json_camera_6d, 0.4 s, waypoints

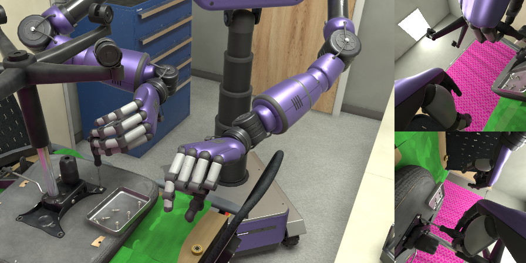R -289 32 1274, -86 41 -30, 46 42 -78, 26, tips 26 55 218, 37 107 220, 7 109 219, -21 102 213, -48 106 191. L -43 200 1134, -34 91 -24, 52 40 76, 45, tips 27 -33 218, 27 -132 220, 11 -76 130, -17 -70 116, -37 -68 104. Camera 1605, 2 -86 -52
{"right": {"position": [-0.289, 0.032, 1.274], "rotation": [0.195, 0.813, 0.548, 0.464, 0.416, -0.782], "gripper": 0.026, "thumb": [0.026, 0.055, 0.218], "index": [0.037, 0.107, 0.220], "middle": [0.007, 0.109, 0.219], "ring": [-0.021, 0.102, 0.213], "little": [-0.048, 0.106, 0.191]}, "left": {"position": [-0.043, 0.200, 1.134], "rotation": [-0.786, -0.134, 0.603, 0.515, 0.398, 0.759], "gripper": 0.045, "thumb": [0.027, -0.033, 0.218], "index": [0.027, -0.132, 0.220], "middle": [0.011, -0.076, 0.130], "ring": [-0.017, -0.070, 0.116], "little": [-0.037, -0.068, 0.104]}}

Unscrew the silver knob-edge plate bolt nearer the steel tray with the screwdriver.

{"right": {"position": [-0.288, 0.035, 1.276], "rotation": [0.195, 0.813, 0.548, 0.464, 0.416, -0.782], "gripper": 0.011, "thumb": [0.029, 0.083, 0.209], "index": [0.036, 0.089, 0.214], "middle": [0.008, 0.099, 0.215], "ring": [-0.021, 0.102, 0.213], "little": [-0.048, 0.106, 0.191]}, "left": {"position": [-0.043, 0.200, 1.134], "rotation": [-0.786, -0.135, 0.603, 0.515, 0.397, 0.759], "gripper": 0.045, "thumb": [0.027, -0.033, 0.218], "index": [0.026, -0.131, 0.220], "middle": [0.011, -0.076, 0.129], "ring": [-0.018, -0.071, 0.115], "little": [-0.037, -0.068, 0.104]}}
